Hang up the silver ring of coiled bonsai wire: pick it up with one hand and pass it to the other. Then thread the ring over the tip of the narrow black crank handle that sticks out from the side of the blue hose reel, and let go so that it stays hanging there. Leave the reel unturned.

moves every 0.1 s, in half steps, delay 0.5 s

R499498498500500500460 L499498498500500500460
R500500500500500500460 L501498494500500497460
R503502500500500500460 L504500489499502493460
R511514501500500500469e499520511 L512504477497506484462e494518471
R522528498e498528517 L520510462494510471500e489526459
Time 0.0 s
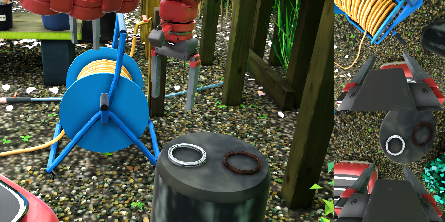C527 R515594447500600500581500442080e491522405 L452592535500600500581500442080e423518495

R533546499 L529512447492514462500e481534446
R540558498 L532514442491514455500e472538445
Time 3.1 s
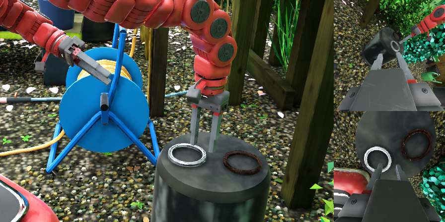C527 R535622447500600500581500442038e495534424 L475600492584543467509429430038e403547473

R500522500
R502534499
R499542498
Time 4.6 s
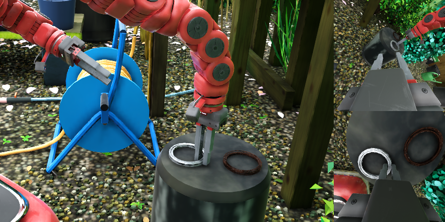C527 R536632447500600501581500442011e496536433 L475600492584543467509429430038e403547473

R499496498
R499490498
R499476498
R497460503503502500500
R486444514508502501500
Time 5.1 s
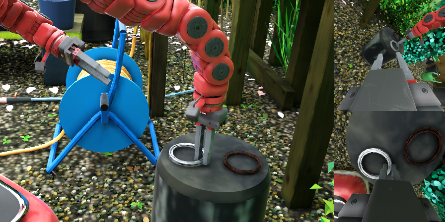C527 R536632447500600500582500442011e496536433 L475600492584543467509429430038e403547473

R470438530520500502500
R445446549531500506500
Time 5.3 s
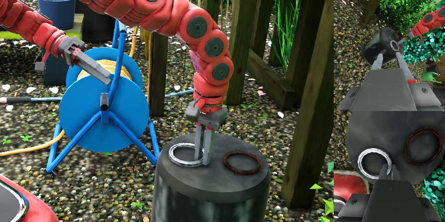C527 R535632447500600500582500442011e496536432 L475600492584543467509429430038e403547473

R429456567542498507500
R413470580549498509500
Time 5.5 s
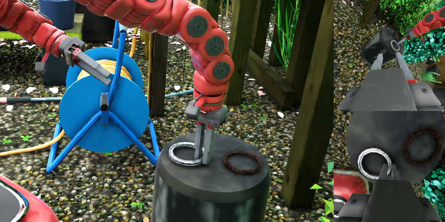C527 R535630447500600500582500442011e495536432 L475600492584543467509429430038e403547473

R410478586553498510500e454528429
R410478589555500509500e449532439
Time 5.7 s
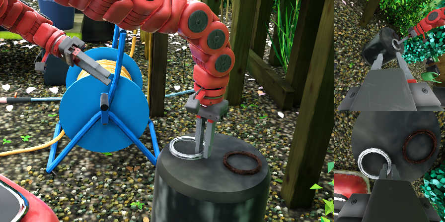C527 R534625448501600503581501442011e494536424 L475600492584543467509429430038e403547473

R411480587556500508500e444538448
R413478589556502508500e438542458
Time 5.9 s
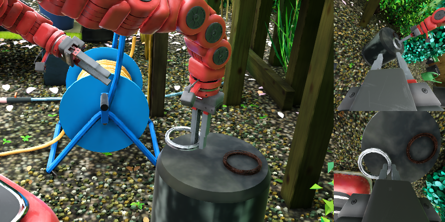C527 R530621453500599512581507442011e492537417 L475600492584543467509429430038e403547473

R414478587556500508500
R422478581552502506500
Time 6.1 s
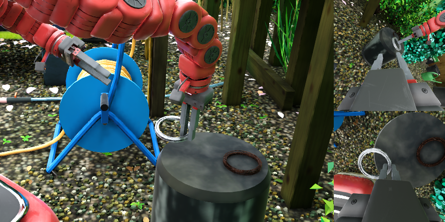C527 R523619459497597525582517445011e488539411 L475600492584543467509429430038e403547473

R431478573548502504500
R448480556537502503500
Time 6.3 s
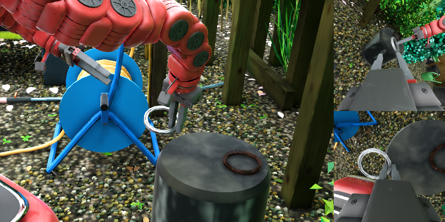C527 R516618466495592538581526448011e484541406 L475600492584543467509429430038e403547473

R465486537525500502500
hold
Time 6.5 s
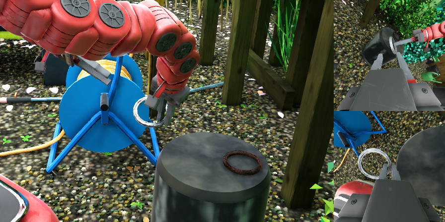C527 R509617472493586551580536452011e480545404 L475600492584543467509429430038e403547473

R491496508
hold
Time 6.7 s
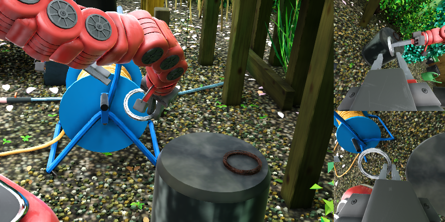C527 R503616478491578562579543457011e475548402 L475600492584543467509429430038e403547473

hold
hold
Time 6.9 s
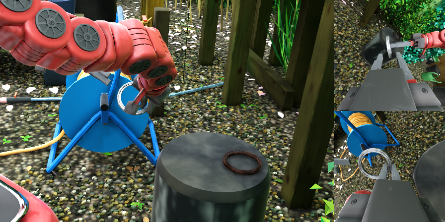C527 R500615482491573567579546460011e472550402 L475600492584543467509429430038e403547473

L503500497
L512504495
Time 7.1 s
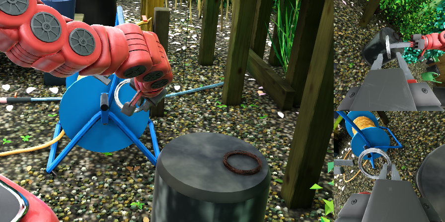C527 R498614483490571570579548462011e470551402 L475600492584543467509429430038e403547473

L525512489
L538520486
L544522484
L539520488500498500462
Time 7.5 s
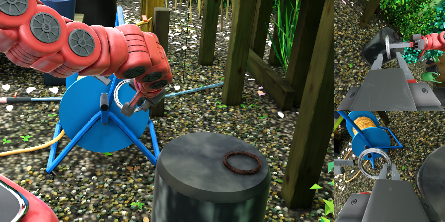C527 R498614483490571570579548462011e470551402 L475600492584543467509429430038e403547473

L529514491
L517508496
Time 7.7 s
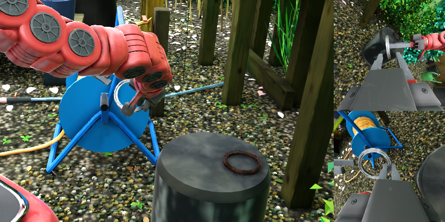C527 R498614483490571570579548462011e470551402 L476601492584543467509429430038e403547474

hold
hold
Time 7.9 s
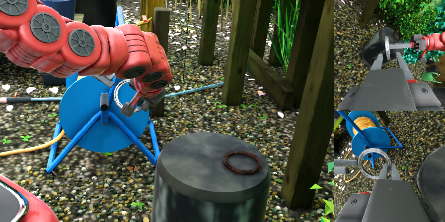C527 R498614483490571570579548462011e470551402 L478602490584543467509429430038e403547474

hold
hold
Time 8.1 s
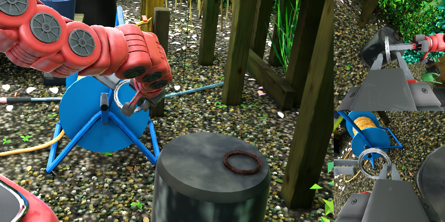C527 R498614483490571570579548462011e470551402 L482604489584543467509429430038e404548475

hold
hold
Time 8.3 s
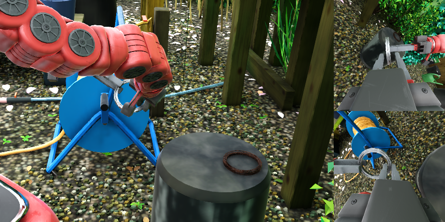C527 R498614483490571570579548462011e470551402 L484605489584543467509429430025e404548476

R499498498500502500517
hold
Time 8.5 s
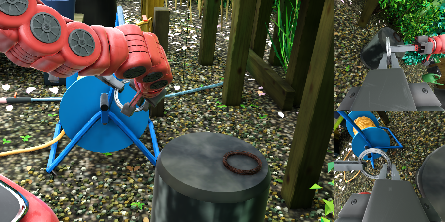C527 R498614483490571570579548462011e470551402 L484605489584543467510429430009e404548476

hold
R498496501
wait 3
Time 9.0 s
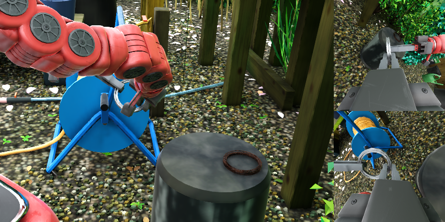C527 R498614483491571570579549462011e470551402 L484605489584543467509429430009e404548476

hold
R500498497500500500510
R500496497 L498500501
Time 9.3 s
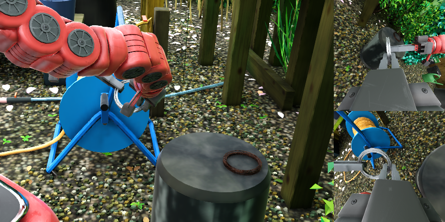C527 R498614483491571570579549462011e470551402 L484605489584543467509429430009e404548476

R501490492 L495508509503500500500
R500482484 L490520519508500501500
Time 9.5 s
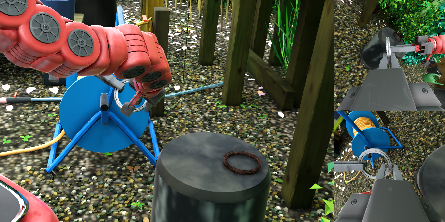C527 R498614483491571570578549462027e470551402 L484605489584543468510429430009e404548476

R501472473 L479532531520500502500
R503462463 L467544538532500504500
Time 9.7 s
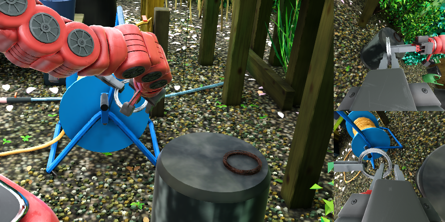C527 R498614483491571570578549461028e470551402 L484605489584543468510429430009e404548476

R505456459 L456550544544500505500
R505454456 L452552548549500506500
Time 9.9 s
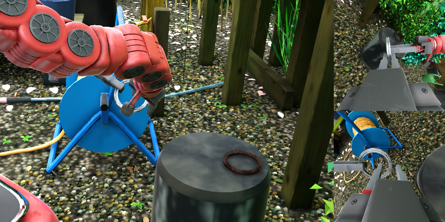C527 R498614483491571570578549461038e470551401 L484606489584543468510429430009e404548476

R505456459 L450552550552500506500
R503462463 L449552548553500508500
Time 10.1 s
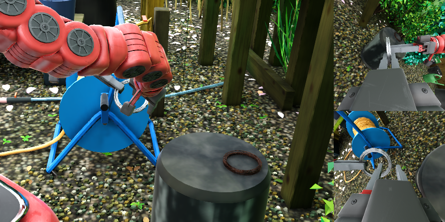C527 R498613482491571570578549461038e470551401 L484607490584544468510430429009e404549477

R501472470 L449552542553500508500
R500480482 L451550544555498506500
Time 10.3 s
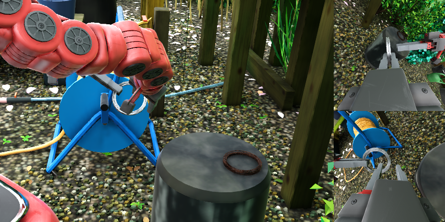C527 R498611480491571570578548461038e470550398 L482610493584547471510435425009e402550478

R499488490 L451548544552498506500
L451546544552498506500
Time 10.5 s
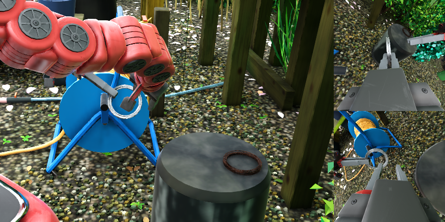C527 R499606476491571570578548461038e470547393 L477615497583552479512448415009e400552475

R499496498 L458536540544500505500
L468526530532500504500
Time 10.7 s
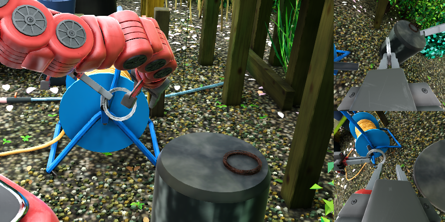C527 R500604473491571570578548461038e470546391 L473619501581557486512461409009e399553472

L480514519520500502500
L491506508
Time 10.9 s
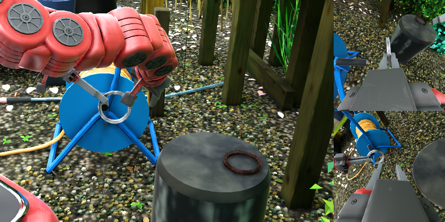C527 R500602471491571570578548461038e470545390 L470623504580559495513474404009e397555470

hold
hold
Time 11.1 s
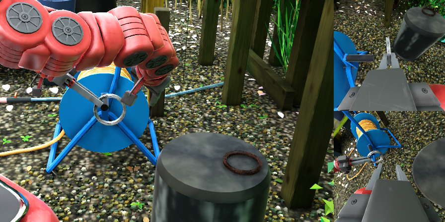C527 R500602471491571570578549461038e470545390 L466627507579561503513488402009e395556468

hold
L498498504
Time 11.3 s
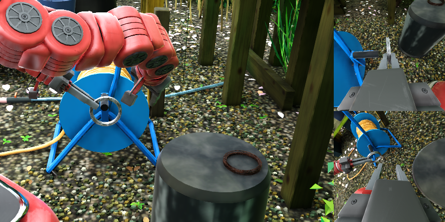C527 R500602471491571570578549461038e470545390 L463629510578562509513497401009e394557467

L496498511
L495498528
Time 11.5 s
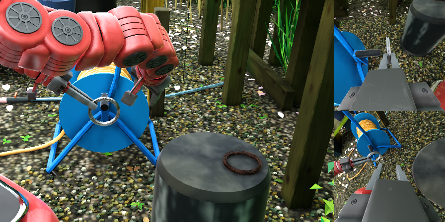C527 R500602471491571570578549461038e470545390 L463630510578561510513499401009e393558467

L493500545
L492500559
L490502566500500500500
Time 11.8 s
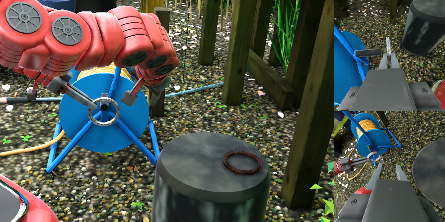C527 R500602471491571570578549461038e470545390 L463630510578561510513500401009e393558467

L491506565
L492514553
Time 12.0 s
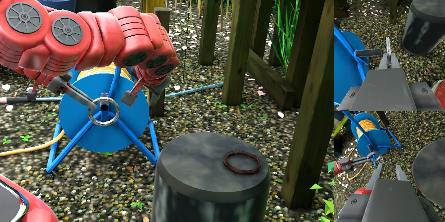C527 R500602471491571570578549461038e470545390 L462630511578561510513500401009e393558468

L496522532
L494524518
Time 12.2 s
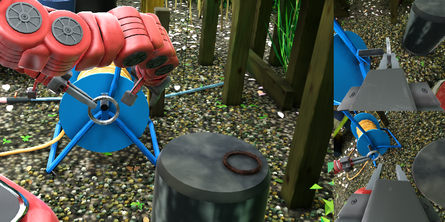C527 R500602471491571570578549461038e470545390 L462630514578561511514500401009e392558470

L495520507
L496512501501500502500
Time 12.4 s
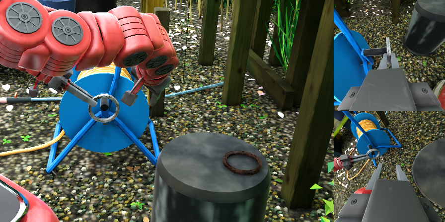C527 R500602471491571570578549461038e470545390 L461631520578561511514500401009e390558479

hold
hold
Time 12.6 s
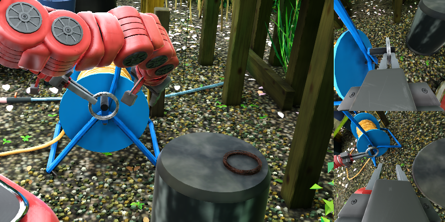C527 R500602471491571570578549461038e470545390 L461632523578561511514500401009e390558482

hold
hold
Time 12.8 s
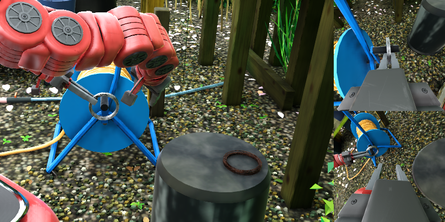C527 R500602471491571570578549461038e470545390 L461634526578561511514500401009e388558487

L500498500500500500519
hold
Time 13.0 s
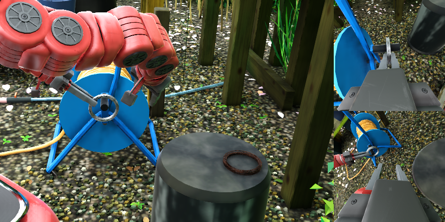C527 R500602471491571570578549461038e470545390 L460635526578561511514500401009e387558489

hold
hold
